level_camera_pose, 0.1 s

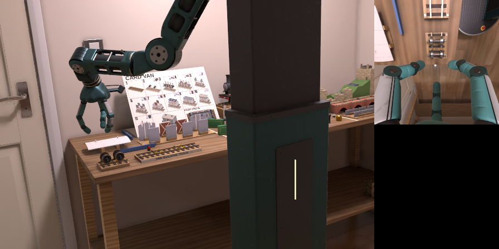R -318 291 1243, 1 100 0, -9 1 -100, 58, tips 0 -37 152, 32 18 153, -32 19 152. Base. Camera 436, -2 24 97, 100 7 0
R421573561501600500491501400058t500500500i500500500m500500500 B500500500

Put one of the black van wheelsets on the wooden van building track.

R419573560500600500491500400058i500501500
